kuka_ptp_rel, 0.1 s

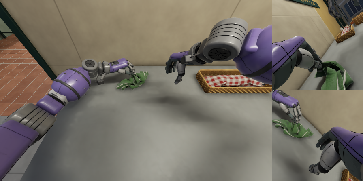R joints 114 58 -82 121 60 -69 51, 523 -157 167, 3 1 -100, 96 27 3, 55, tips 15 12 124, 21 82 125, 4 82 125, -12 83 122. L joints 78 25 -44 64 115 -46 -73, 650 25 77, 26 -57 -78, -32 71 -63, 0, tips 15 -44 125, 20 -55 127, 3 -52 128, -13 -47 122. Torso joints 387. Base. Head 0 49. Camera 178 0 463, 66 0 -75, 0 -100 0

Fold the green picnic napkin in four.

R: GRIP(55.4)
L: PTP_REL {A1 0.00, A2 0.52, A3 0.03, A4 0.82, A5 -0.14, A6 0.02, A7 0.67}
